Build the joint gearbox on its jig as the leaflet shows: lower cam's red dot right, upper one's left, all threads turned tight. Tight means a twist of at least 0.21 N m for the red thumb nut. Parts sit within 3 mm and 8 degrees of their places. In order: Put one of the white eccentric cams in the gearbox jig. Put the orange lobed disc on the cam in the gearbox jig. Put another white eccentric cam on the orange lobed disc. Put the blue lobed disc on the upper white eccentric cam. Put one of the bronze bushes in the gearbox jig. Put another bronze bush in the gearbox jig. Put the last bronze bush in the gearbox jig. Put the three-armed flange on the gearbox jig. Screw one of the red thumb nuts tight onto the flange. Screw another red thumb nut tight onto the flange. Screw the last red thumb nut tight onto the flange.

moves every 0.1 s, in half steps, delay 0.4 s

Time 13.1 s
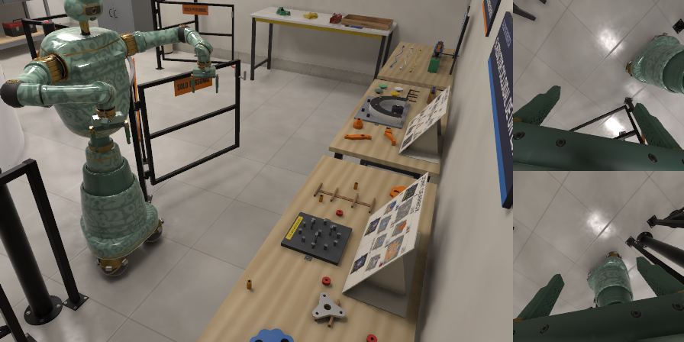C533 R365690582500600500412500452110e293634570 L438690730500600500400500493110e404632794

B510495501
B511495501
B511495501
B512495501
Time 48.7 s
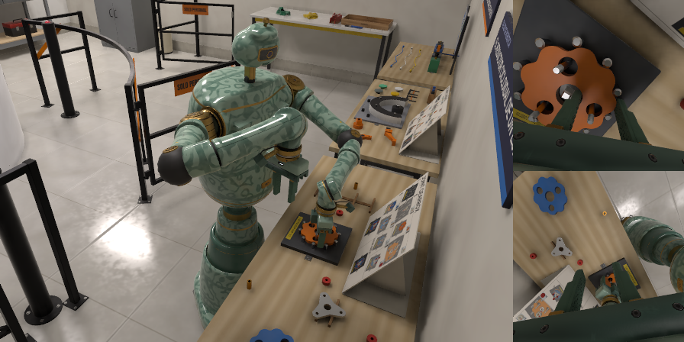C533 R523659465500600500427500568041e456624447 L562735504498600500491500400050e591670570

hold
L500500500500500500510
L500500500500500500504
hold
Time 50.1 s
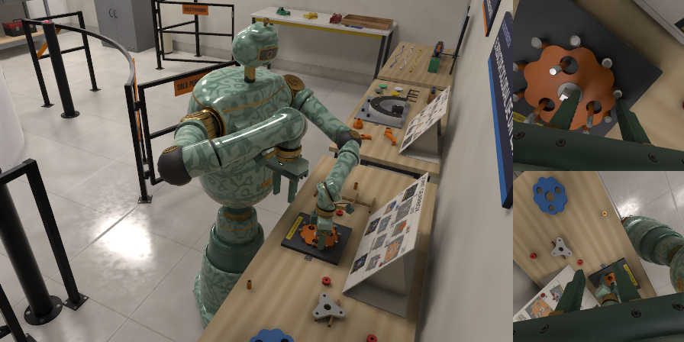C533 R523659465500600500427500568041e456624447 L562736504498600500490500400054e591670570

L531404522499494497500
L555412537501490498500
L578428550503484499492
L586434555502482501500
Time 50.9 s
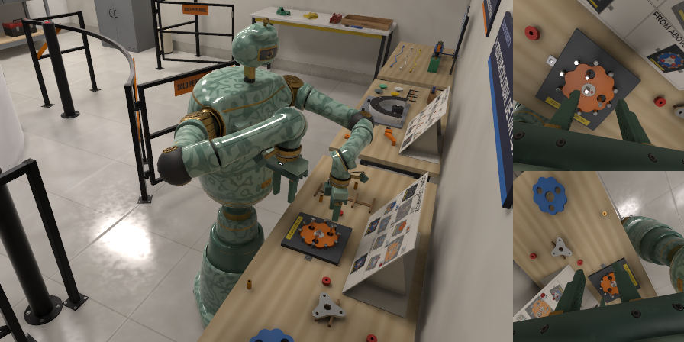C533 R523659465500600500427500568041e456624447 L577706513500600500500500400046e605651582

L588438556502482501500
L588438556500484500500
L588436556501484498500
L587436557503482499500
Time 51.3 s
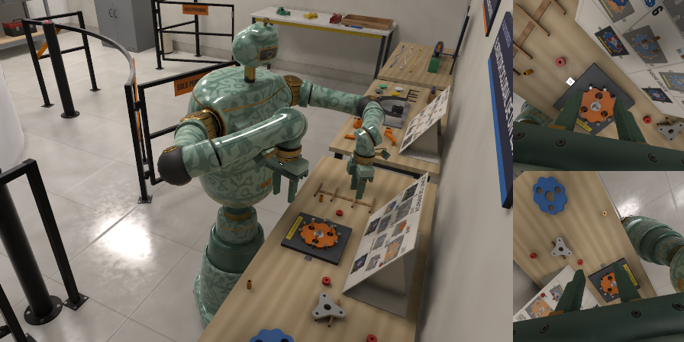C533 R523659465500600500427500568041e456624447 L596692525500600499513500401046e612641597

L588438556502482501500
L592448558500480500500
L593466559501476498500
L586508555501474498500
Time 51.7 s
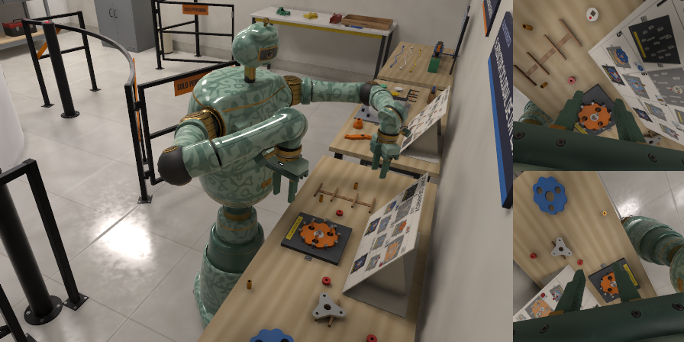C533 R523659465500600500427500568041e456624447 L616678537500600500526500403046e613632610

L576550549501472498500
L551590533501472498500
L525612516501476498500
L509620505501480498500
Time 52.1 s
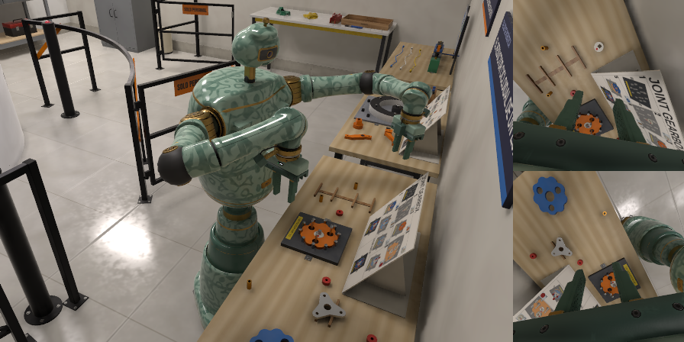C533 R523659465500600500427500568041e456624447 L636669549499600500542500409046e613628617

L502622501501482498500
L500622500498484499500
L498622499498484499500
L498616499498488499500
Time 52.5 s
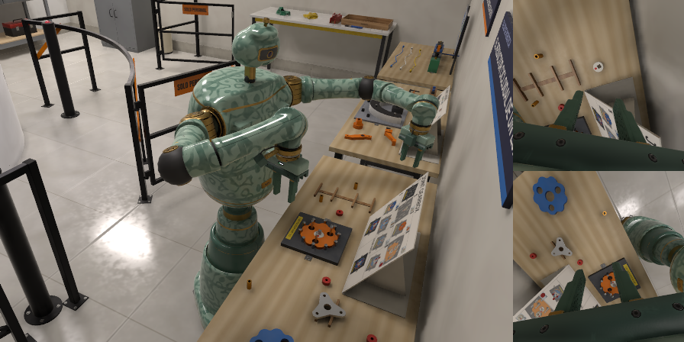C533 R523659465500600500427500568041e456624447 L646689555499600500559501419046e614640619

L497606498500492500500
L497580498
L498550499499498497500
L498524499
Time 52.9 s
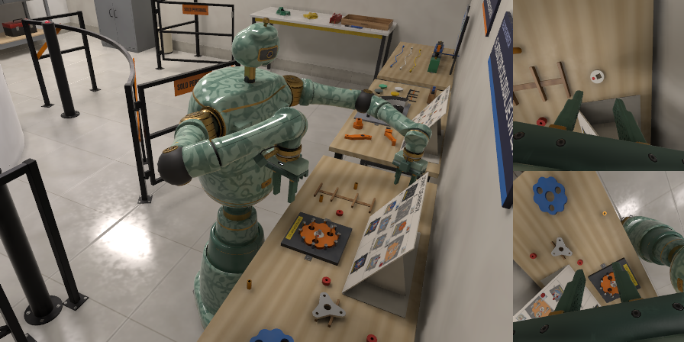C533 R523659465500600499427500568041e456624447 L646716555500600500568501427046e613654618

hold
hold
hold
L496514503
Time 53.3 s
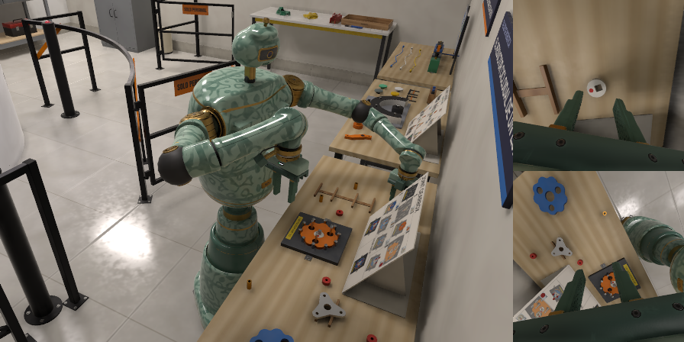C533 R523659465500600500427500568041e456624447 L646731555500600500570500429046e611660616

L495528504
L495538504499498502500
L496540503
L497532501
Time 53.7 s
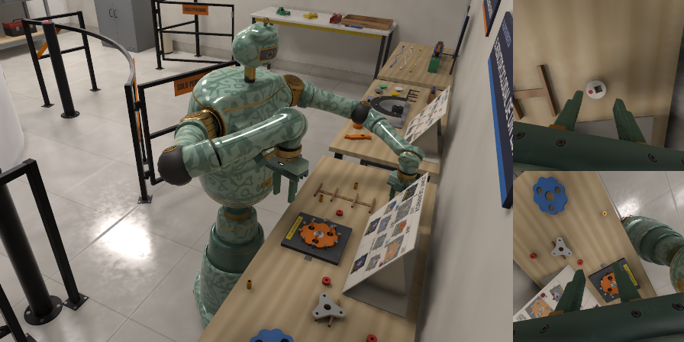C533 R523659465500600500427500568041e456624447 L646733555500600500570500429046e611661616

L499522502
L499510502
hold
hold
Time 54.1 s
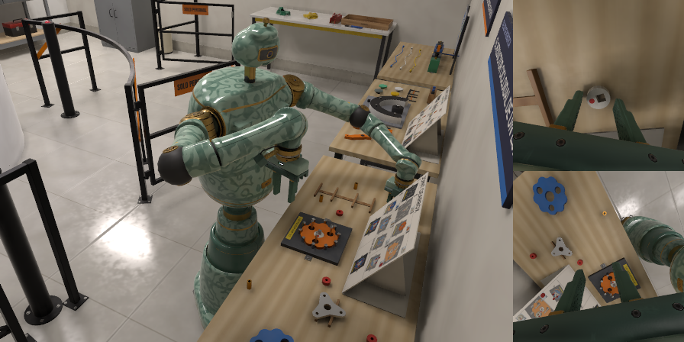C533 R523659465500600500427500568041e456624447 L645741556499600500571500430046e610665615

L500500500
L500500500500500500460
L500500500500500500460
L500498500500500500465
hold
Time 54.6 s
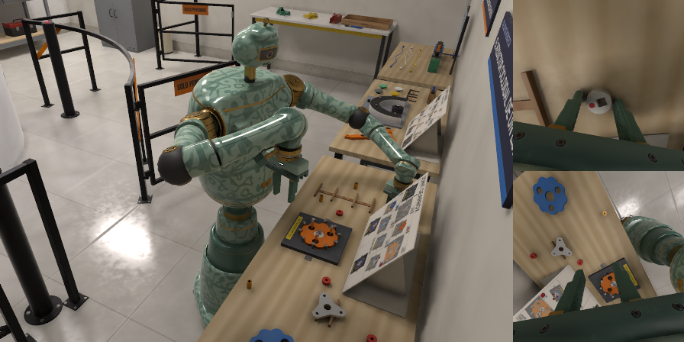C533 R523659465500600500427500568041e456624447 L645743556500600500571500430046e609666615

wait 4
L497488501
L499472502
L501446503
L499424502500502500500
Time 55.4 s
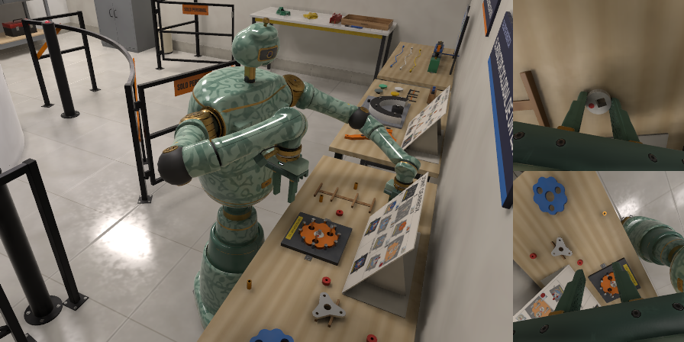C533 R523659465500600500427500568041e456624447 L645743556499600500571500430034e609666615

L498402499500506500500
L500386500500512500500
L499378502502522501500
L499378502502528501500
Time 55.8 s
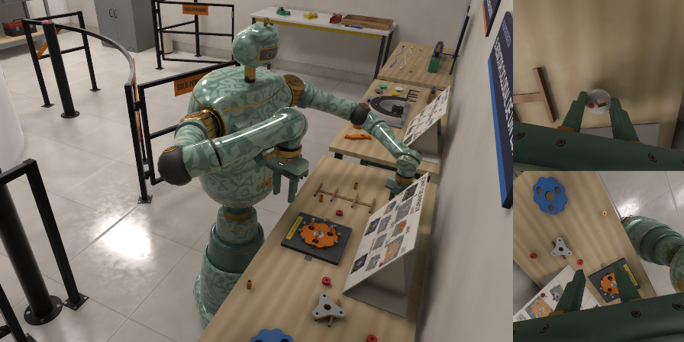C533 R523659465500600500427500568041e456624447 L645732556500600499570500429034e611660618

L499378502501532503500
L498378499499536502500
L495378497500540500500
L485382494500544500500
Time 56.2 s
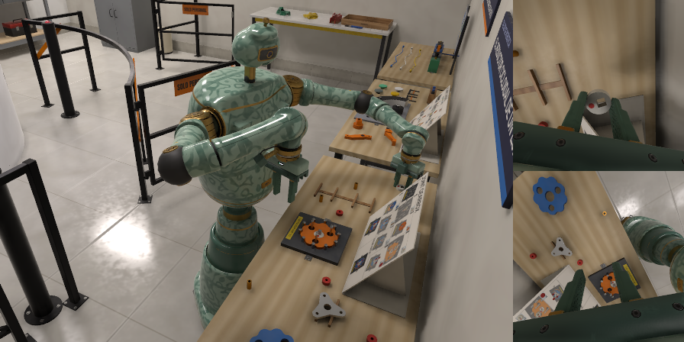C533 R523659465500600500427500568041e456624447 L646706556501600500559499419034e613647621

L460400482502554501500
L433426468502564501500
L414474457500562500500
L405522452500554500500
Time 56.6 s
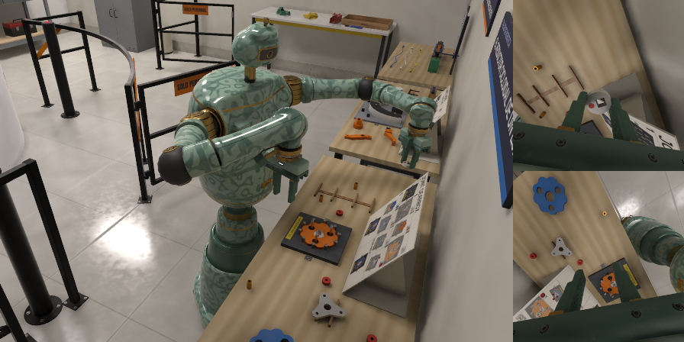C533 R523659465500600500427500568041e456624447 L644679555500600499532499405034e614633621

L407554453500546500500
L411566455499540502500
L412570456499536502500e503548465
L412570456499534502500
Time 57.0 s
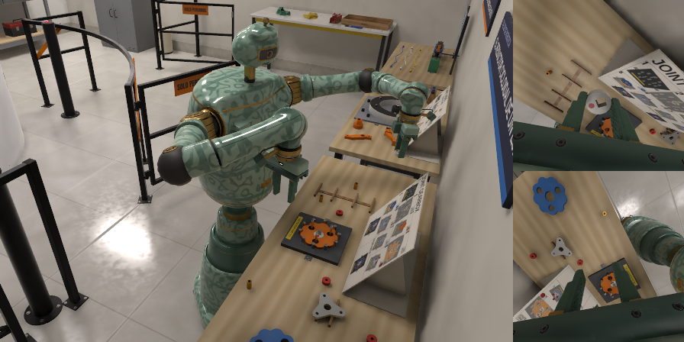C533 R523659465500600500427500568041e456624447 L626673547500600500487500401034e613628617

L412572456499536502500
L412572456498536499500
L412570456498534499500
L411570458499536502500
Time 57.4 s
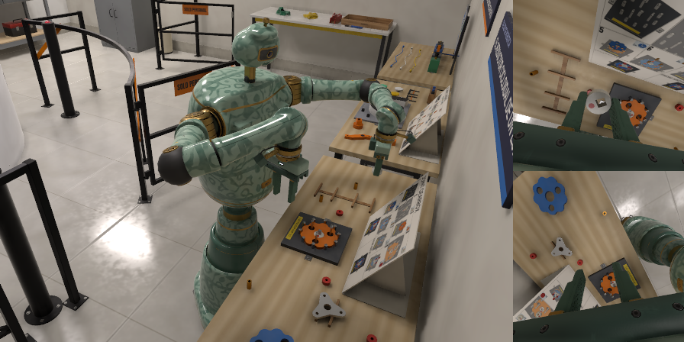C533 R523659465500600499427500568041e456624447 L607688537500600501459500409034e614637609

L411570458499536502500
L412568456497534501500
L418566459498534499500
L425560463498532499500
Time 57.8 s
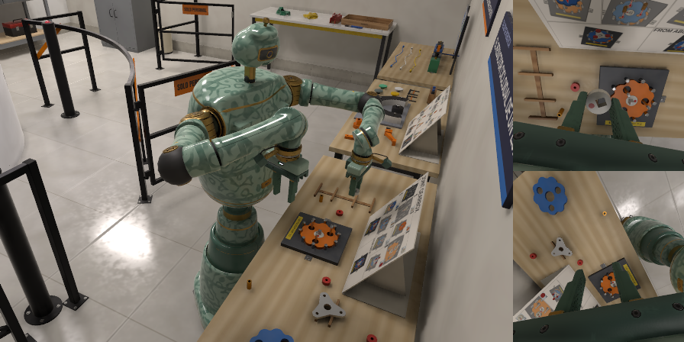C533 R523659465500600499427500568041e456624447 L587704528500600501435500424034e611646596

L443544471499522502500
L464528482499514502500
L484514491
L497504498498502499500
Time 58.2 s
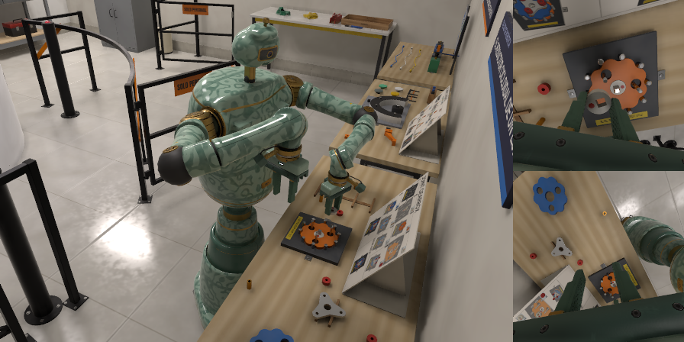C533 R523659465500600499427500568041e456624447 L569718519500600500418500443034e604655581

hold
hold
L501512503502498501500
L501526503503498502500
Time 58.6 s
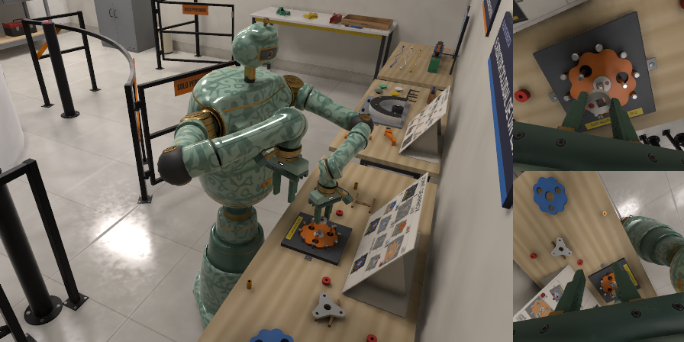C533 R523659465500600499427500568041e456624447 L564722516500600500414499449034e602657577

L500538500
L498544499
L500536500
L499526502
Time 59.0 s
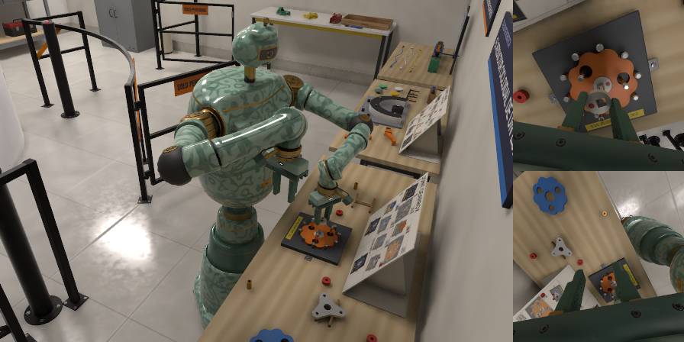C533 R523659465500600500427500568041e456624447 L564725517499600501415500448034e601659577

L499522502
L500520500
L500512500
hold
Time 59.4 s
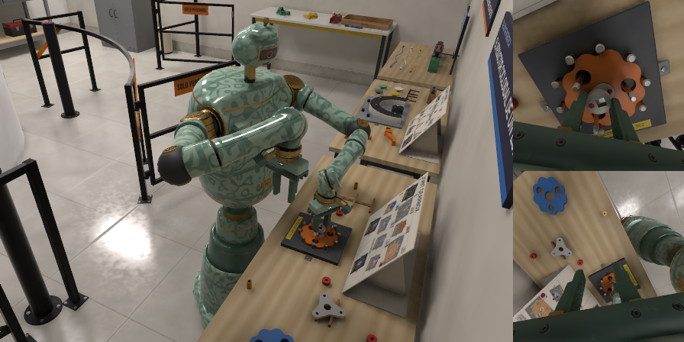C533 R523659465500600500427500568041e456624447 L564733516499600501415500448034e600663577

hold
R500514488500486500521 L499500502500498500510
R498532474500470500500 L499498502500498500506
R498554453500446500500 L500484500500500500500
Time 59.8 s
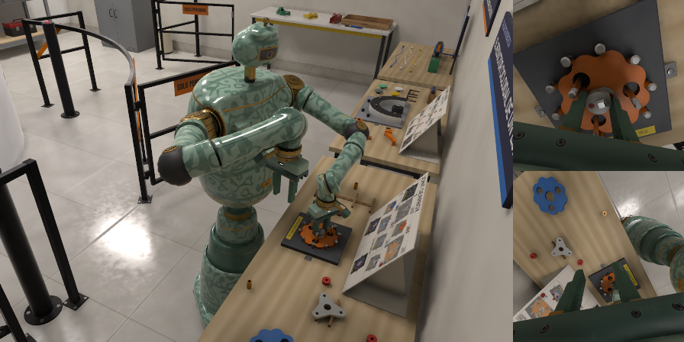C533 R523659465500600500427500568041e456624447 L564736516499600501415500448034e599665577

R502574435500424500500 L500464500
R501588425500414500500 L500436500
R500594422498408499500 L503410504498500499500
R499596419498406499500 L516396520
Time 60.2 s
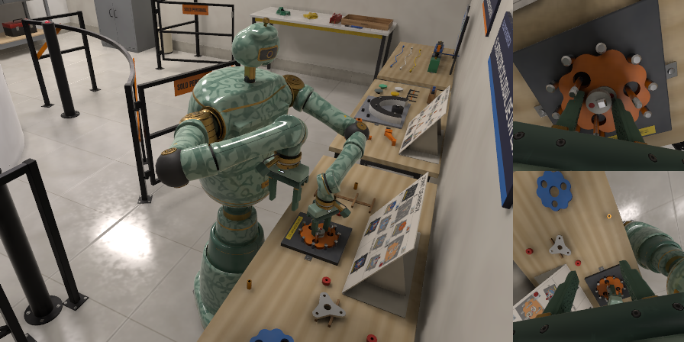C533 R523666459500600500413500549062e453627446 L564735517499600501415500447040e599664578

R499594419498406499500 L532394541
R501594420498406499500 L547402556
R501594420498408499500 L554410567
R502594419498408499500 L557412570
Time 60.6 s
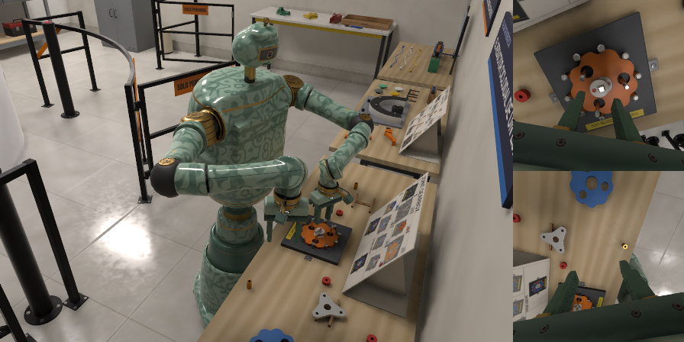C533 R523686442500600501402500482062e450634446 L566717518500600500415500447040e604653580

R500594422497410498500 L557412570503500499500e521450582
R500600438497426498500 L557412570
R499598456498448499500 L557412570
R499576477498474499500 L557412570
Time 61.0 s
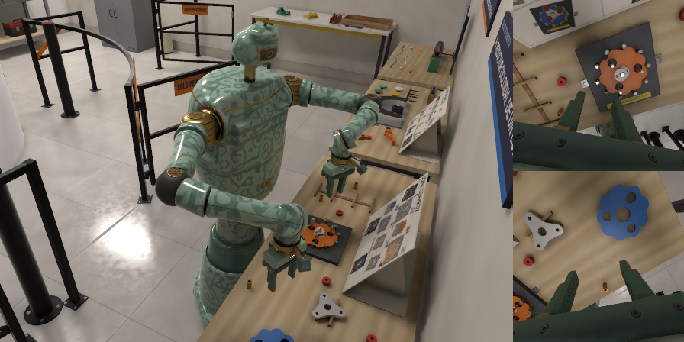C533 R523707424499600501437501422062e455640445 L578696531500600499415499447040e611640596

R502550492497492498500 L555412570
R501524498 L554414567
R500506500498500499500 L550422562
L538442546
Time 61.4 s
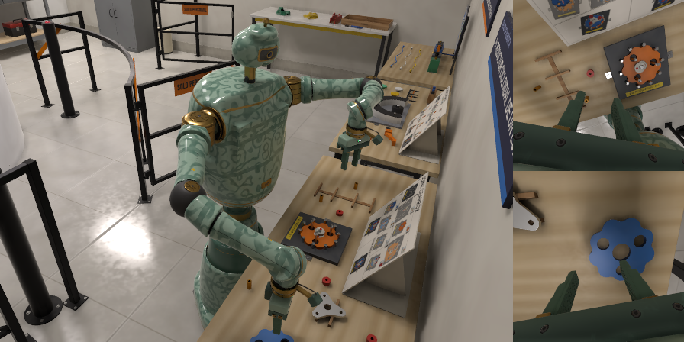C533 R522728414499600501474501403062e462649446 L590677546500600500415500447040e613629615

L525462530
L513482514502500501500
L503494504
hold
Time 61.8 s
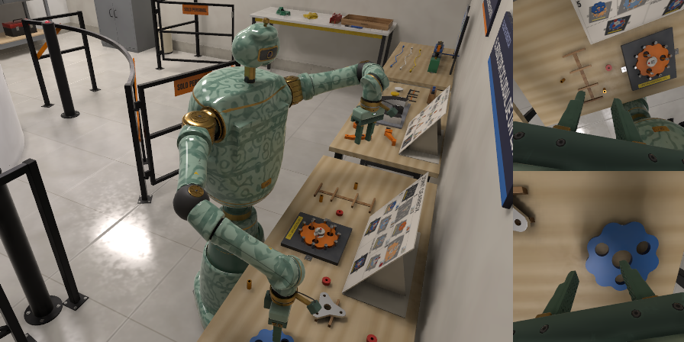C533 R523731414500600500475500403062e463651446 L601661559500600500415500448040e611621629

hold
hold
hold
R496510503
R492524502
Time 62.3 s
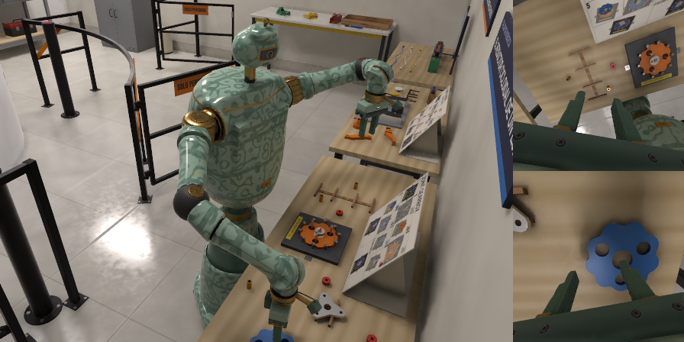C533 R523731414500600500475500403062e463651446 L603658561500600500415500447040e610620630

R492536502501502498500
R493540501
R496532500
R497520501
R499510502
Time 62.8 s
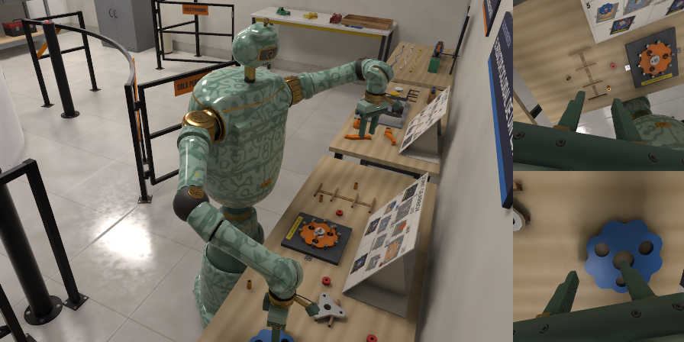C533 R521736414500600500474500403062e463654446 L603658561500600500415500447040e610620630

hold
hold
R500498500500500500460
R500498500500500500460
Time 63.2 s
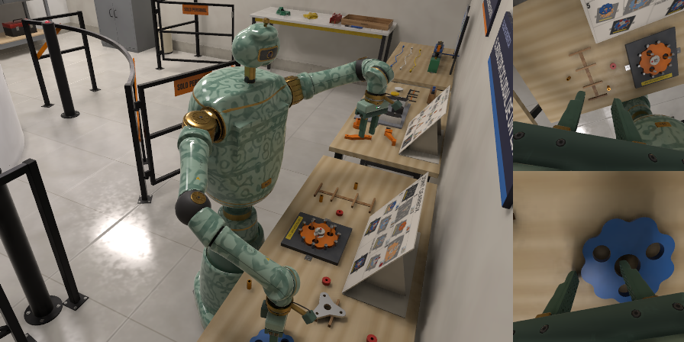C533 R521741414500600500474500404062e463656447 L603658561500600500415500447040e610620630

R500498500500500500460
R499500502500500500490
R499498502500500500490
R500498500500500500490
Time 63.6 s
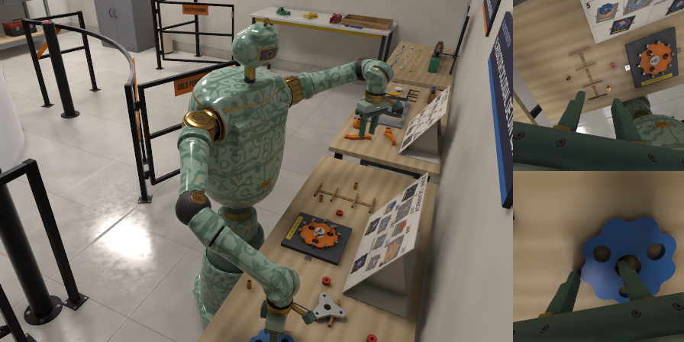C533 R521741414500600500474500404050e463656447 L603658561500600500415500447040e610620630

hold
hold
hold
hold
hold
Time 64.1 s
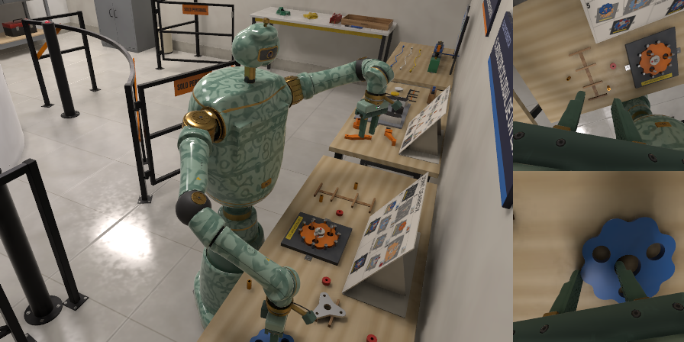C533 R521741414500600500474500404050e464656447 L603658561500600500415500447040e610620630

hold
hold
R497498501
hold
R499498502
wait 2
R500486500
R499468502
R499444502
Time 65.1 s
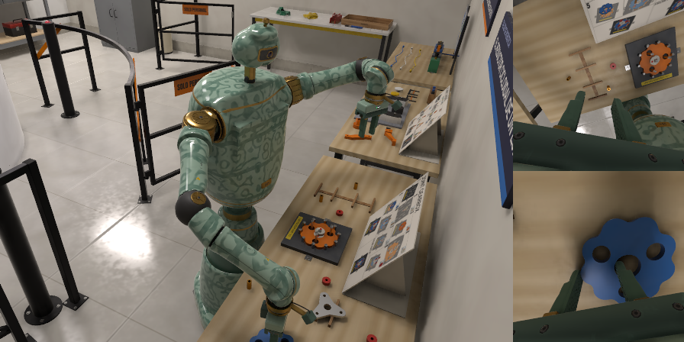C533 R521741414500600500474501404050e463656447 L603658561500600500415500447040e610620630

R503422506500502500500
R516416534500506500500
R529422567502508501500
R541452591502510501500e505472498
R548482607500514500500
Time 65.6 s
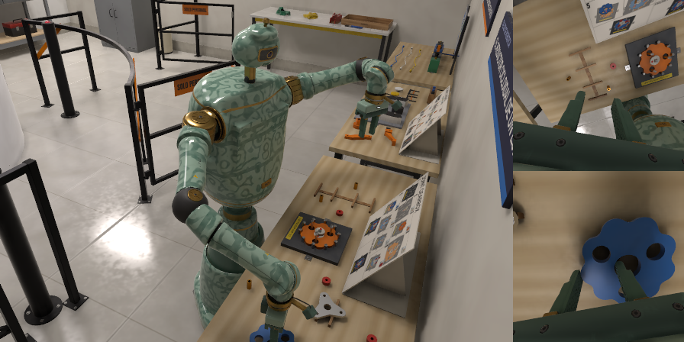C533 R521732414501600500474500404050e460650446 L603658560500600500415500447040e610620630

R551498615500514500500
R551500615502514501500
R549500614502514501500
R549500614500514500500
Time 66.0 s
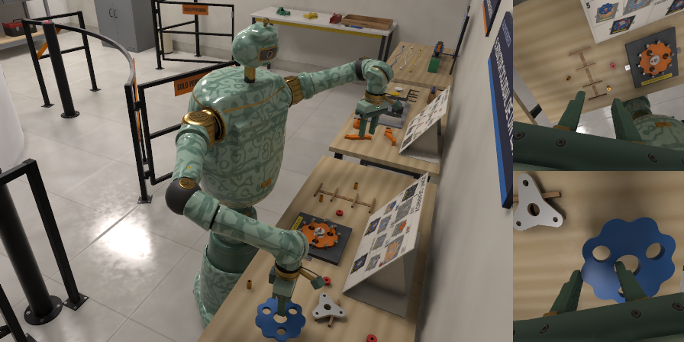C533 R528719430500600500467500406050e460645445 L603658561500600500415500447040e610620630

R551500615501514498500
R551500615501514498500
R550500612500514500500
R550500612500514500500
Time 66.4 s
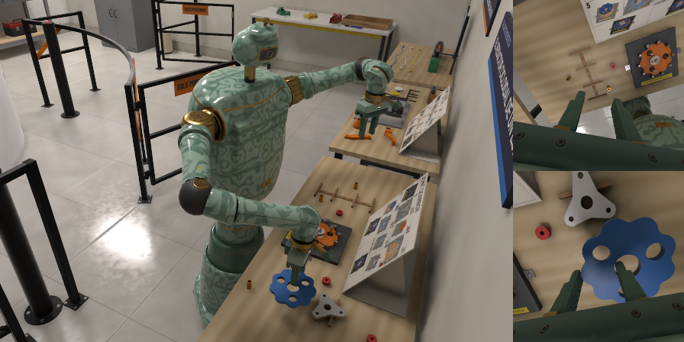C533 R539720455500600500456500410050e471647447 L603658561500600500415500447040e610620630

R549500614501514498500
R547500613501516498500
R548500611500514500500
R550500612500514500500
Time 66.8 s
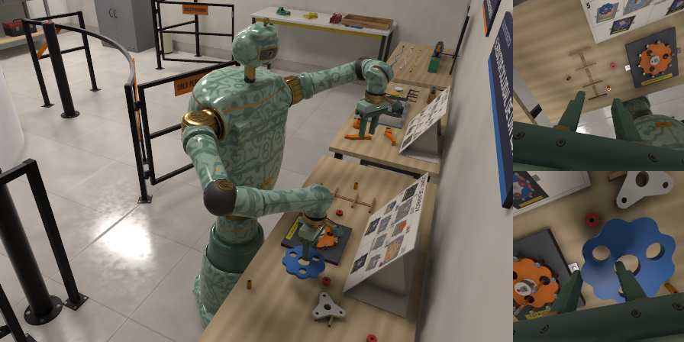C533 R551720480500600500446500416050e488651452 L603658561500600500415500447040e610620630

R547500609501514498500
R541498598501512498500
R530498574500508500500
R518498546500506500500
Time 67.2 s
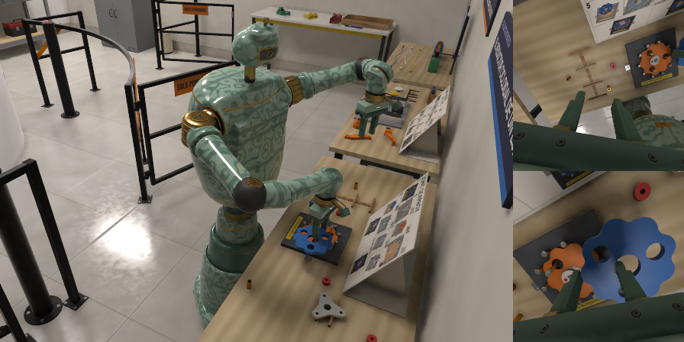C533 R562720505500600500437500422050e507654464 L603658561500600500415500448040e610620630

R509500521
hold
hold
hold
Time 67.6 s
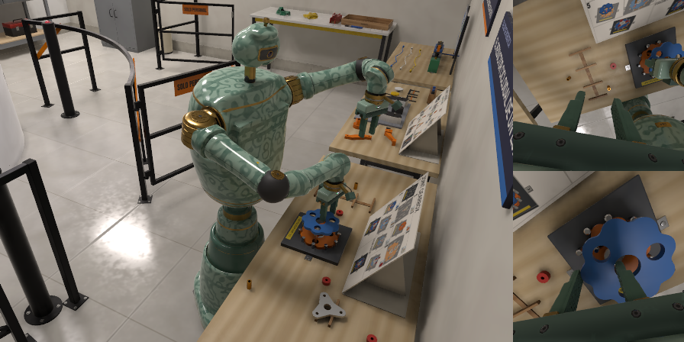C533 R571720524500600500431500428050e518656476 L603658561500600500415500447040e610620630

hold
hold
hold
R499498497
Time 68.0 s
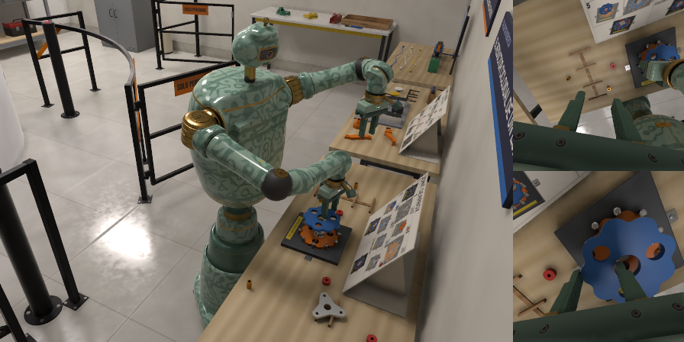C533 R572721525500600500430500429050e518657477 L603658561500600500415500448040e610620630

hold
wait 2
R498508499
R497520496497502501500
R497534494
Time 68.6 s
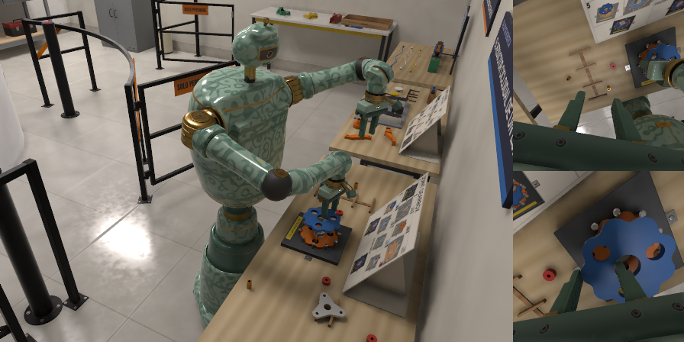C533 R572721525500600500430500429050e518656476 L603658561500600500415500447040e610620630

R497542496
R498536499
R500524500
R499512502
hold
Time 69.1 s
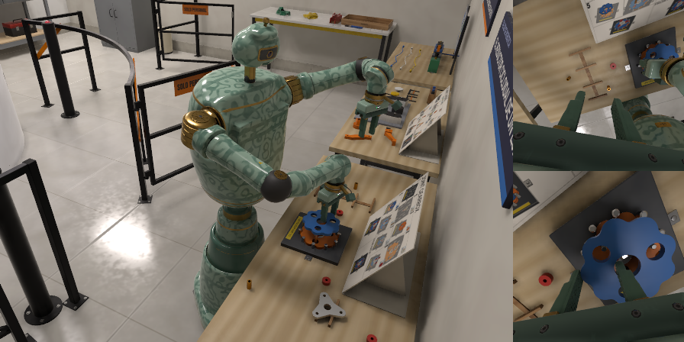C533 R571727524500600499429499429050e517660477 L603658561500600500415500447040e610620630

hold
R498498499
hold
R500502500
